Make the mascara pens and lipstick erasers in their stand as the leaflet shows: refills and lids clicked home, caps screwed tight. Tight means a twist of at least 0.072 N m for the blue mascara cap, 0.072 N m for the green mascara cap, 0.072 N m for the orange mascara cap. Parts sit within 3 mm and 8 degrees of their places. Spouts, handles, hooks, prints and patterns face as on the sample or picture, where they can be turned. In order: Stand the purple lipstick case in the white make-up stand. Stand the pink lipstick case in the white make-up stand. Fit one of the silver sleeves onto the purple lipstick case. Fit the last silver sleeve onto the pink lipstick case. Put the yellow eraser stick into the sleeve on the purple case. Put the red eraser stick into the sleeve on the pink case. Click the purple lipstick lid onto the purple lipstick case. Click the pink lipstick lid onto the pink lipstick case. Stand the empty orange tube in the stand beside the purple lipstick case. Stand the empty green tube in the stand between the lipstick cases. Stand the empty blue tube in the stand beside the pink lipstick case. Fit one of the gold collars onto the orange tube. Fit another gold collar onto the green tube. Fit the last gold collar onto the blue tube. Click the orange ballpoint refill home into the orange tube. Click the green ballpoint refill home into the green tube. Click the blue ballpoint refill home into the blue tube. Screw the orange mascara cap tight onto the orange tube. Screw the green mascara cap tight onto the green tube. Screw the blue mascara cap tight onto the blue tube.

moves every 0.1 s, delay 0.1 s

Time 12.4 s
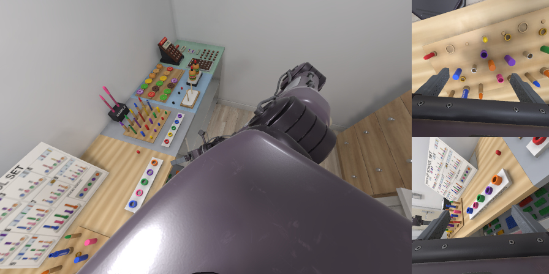C560 R467657308410540484527581552110e574571338 L376654189500600500441500419110e413551135 E450560

R498500487524494509500e491514500
R498499488523494508500e492513500
R500499488522495507500e493512499
R500499489521496507500e493511499
R501499489519496506500e492511499
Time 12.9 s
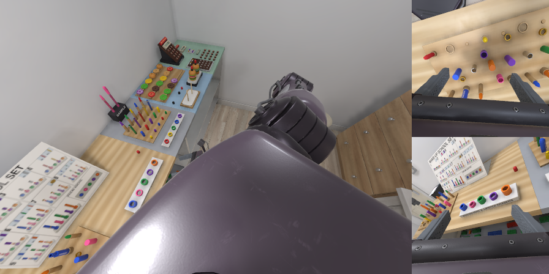C560 R465657300406531489508553585110e570578338 L377654189500600500441500419110e413551135 E450560

R501499490518496505500e493510499
R501498491517497504500e494508499
R502498492516498504500e494508499
R502499493514498503500e495507499
R502499494512498503500e495506499
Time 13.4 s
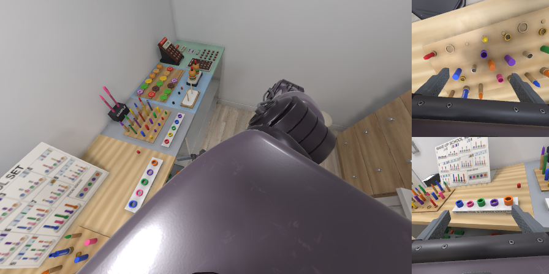C560 R465656295403525493498521598110e566583337 L376654190500600500441500419110e413551135 E450560

R501498495510498503500e496505499
R502499496508499502500e497504500
R502499496507499501500e497503500
R502499497505499501500
R501499499503500501500
